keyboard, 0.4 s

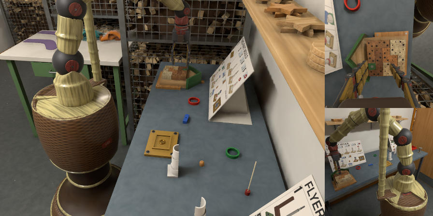R 98 580 1329, 0 100 0, -99 0 15, 64. Base. Camera 701, 0 56 83, 100 1 0

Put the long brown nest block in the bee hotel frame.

> a13 r85 s6
